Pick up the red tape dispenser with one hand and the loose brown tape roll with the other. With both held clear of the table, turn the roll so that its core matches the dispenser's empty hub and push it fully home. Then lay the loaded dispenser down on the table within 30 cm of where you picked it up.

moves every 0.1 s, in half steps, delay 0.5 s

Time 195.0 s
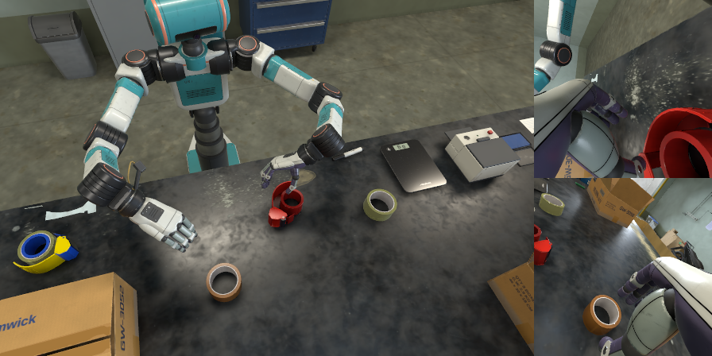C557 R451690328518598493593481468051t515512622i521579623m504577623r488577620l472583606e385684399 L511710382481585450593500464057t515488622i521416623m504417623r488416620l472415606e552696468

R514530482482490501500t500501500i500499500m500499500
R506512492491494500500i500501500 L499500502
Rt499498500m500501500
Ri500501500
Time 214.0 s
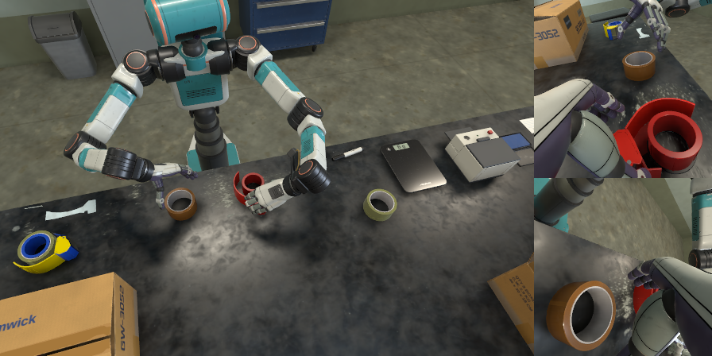C557 R432713377532590470545513588093t515479617i521613613m504615617r488618612l472611592e353705409 L497716378477588541587500549081t515501622i521405622m504404623r487404620l472405602e533695446

R501538498 L500532500500502500500
R500534500 L499524502e501506503
R499528502 L499516502e504502502
R499518502e491504505 L500506500
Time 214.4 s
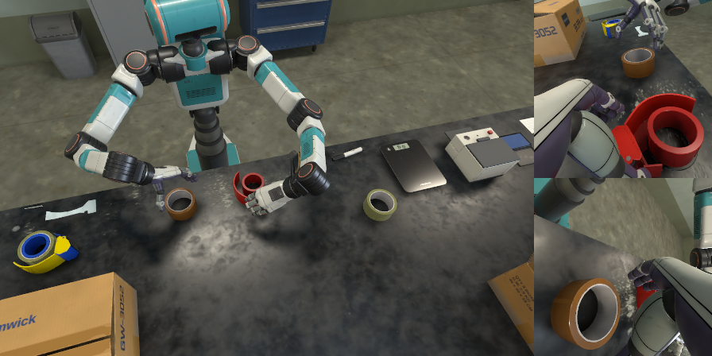C557 R431716376532590470545513588093t515480617i521613613m504615617r488615614l472611592e353706409 L498719378478588541588500548081t515501622i521405622m504404623r487404620l472405602e533696446

R499512502
R500504500
R500502500
hold
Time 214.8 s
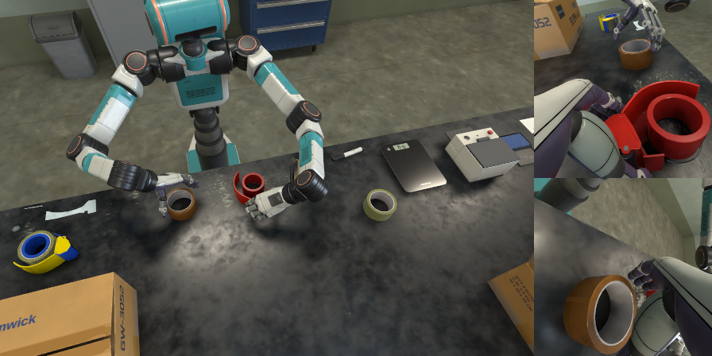C557 R432724375532590470545513588093t515480617i521613613m504615617r488615614l472611592e352710411 L498726378478588542588500547081t515501622i521405622m504404623r487404620l472405602e532699446

hold
hold
Rt500503501i500496502m500496502r500496502l500497502 Lt500497500i500503501m500503500r500503500l500503501
Rt500505502i500494503m500495503r500495503l500496503 Lt500495500i500505501m500505500r500504500l500504502
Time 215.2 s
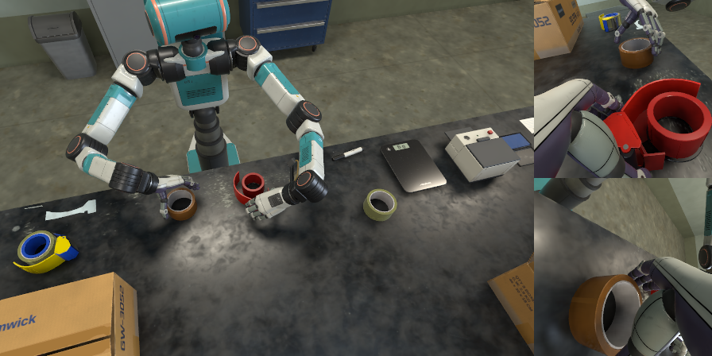C557 R432726375533590470545513588093t515480617i521613613m504615617r488615614l472611592e351711412 L498727378478588541588500547081t515501622i521405622m504404623r487404620l472405602e533699446

Ri500495503m500495503r500495503l500495503 Lr500504500l500503501
Rt500503502i500496503m500496503r500496503l500495504 Lt500496500i500505501m500505500r500504500
Ri500497502m500495502r500496503l500496503 Lt500497500i500505501m500505500r500504500l500503501
Rt500502501i500496502m500495502r500495502l500496503 Lt500497500i500505500m500505500r500504500l500504501
Rt500503501i500500499m500495501r500492501l500496503 Lt500497500m500505500r500504500
Rt500504502i500501499m500496501l500496502 Lt500497500i500502500m500505500r500504500l500501500
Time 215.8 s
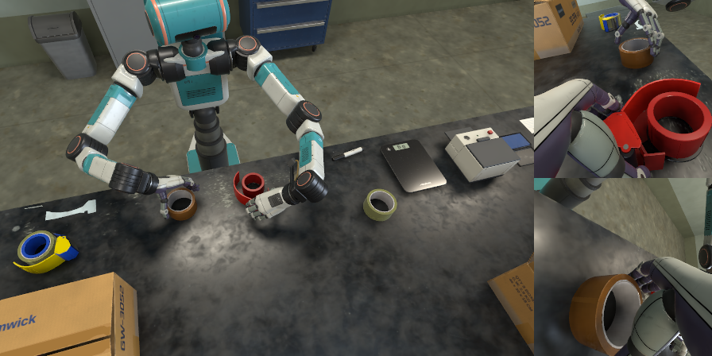C557 R431727375532590470545513588093t515484618i521608616m504610620r488611616l472607595e351711412 L498727378478588541588500547073t515497622i521410623m504408623r487407620l472408603e533699446

Rt500504502m500496500r500495500l500497502 Lt500497500i500505500m500505500r500504500l500498500
Rt500504501i500502499m500494500r500495500 Lt500497500i500506500m500505500r500504500l500497499
Rt500504501m500494500r500494500l500501500 Lt500496500i500499500m500505500r500504500l500498500
Rt500504500m500499500r500495500l500499500 Lt500501500m500505500r500505500l501503501
